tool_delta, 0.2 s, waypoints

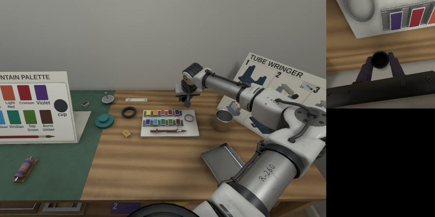R 107 531 605, -2 90 43, -100 2 -8, 37. Base. Head 0 45. Camera 598, 0 71 71, 100 0 0

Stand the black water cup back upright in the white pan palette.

R510496480483531446491 B500500500
